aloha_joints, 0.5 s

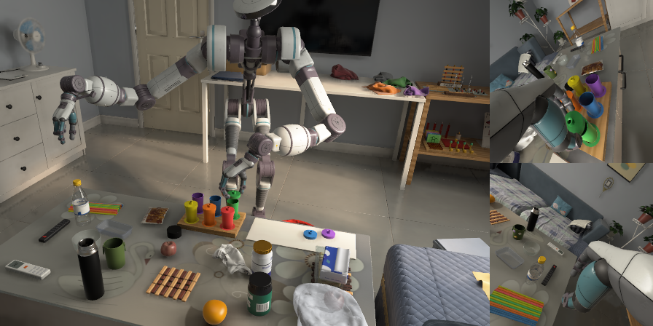R joints 19 51 47 89 60 -73 -16, 520 -852 354, 7 -1 -100, 96 -25 7, 27, tips 21 25 153, 22 90 154, 9 54 93. L joints 74 25 -65 97 51 -57 -8, 655 -108 153, 1 0 -100, -39 92 0, 52, tips 21 -19 153, 30 -92 154, 5 -90 155. Torso joints 348. Camera 2145 -167 967, -91 7 -41, 6 100 3
[1.283, 0.429, -1.142, 1.692, 0.888, -0.992, -0.136, 0.43, 0.021, -0.019, 0.153, 0.030, -0.092, 0.154, 0.005, -0.090, 0.155, 0.336, 0.889, 0.826, 1.545, 1.040, -1.270, -0.282, 0.22, 0.021, 0.025, 0.153, 0.022, 0.090, 0.154, 0.009, 0.054, 0.093, 0.348]

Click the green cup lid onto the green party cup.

[1.272, 0.418, -1.161, 1.648, 0.882, -0.950, -0.152, 0.31, 0.022, -0.030, 0.152, 0.030, -0.085, 0.153, 0.006, -0.087, 0.154, 0.336, 0.889, 0.826, 1.545, 1.040, -1.270, -0.282, 0.22, 0.021, 0.026, 0.153, 0.022, 0.090, 0.154, 0.009, 0.054, 0.092, 0.348]
